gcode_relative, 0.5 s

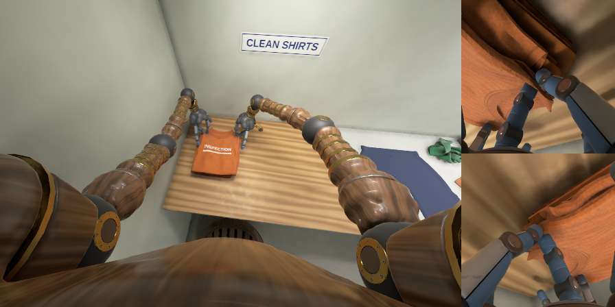R 773 0 885, -14 31 -94, -19 92 33, 0, tips 0 -5 181, 116 0 177, 0 13 182, -116 0 177. L 775 250 885, -19 -26 -95, 14 95 -29, 1, tips 0 9 182, 120 0 175, 0 -12 183, -120 0 175. Base. Head 5 60. Camera 107 7 1770, 49 4 -87, 9 -100 0

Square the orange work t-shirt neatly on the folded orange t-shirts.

T1 G91 G1 X0.0 Y0.0 Z0.0 A0.0 B0.0 C0.0 S0.4
T2 G91 G1 X1.3 Y6.2 Z-0.2 A0.0 B0.0 C0.0 S22.2
T2 M100 (thumb) 0.0 15.0 -1.1
T2 M100 (index) 16.2 0.0 -11.8
T2 M100 (middle) 0.0 -19.0 3.6
T2 M100 (ring) -16.4 0.0 -12.1
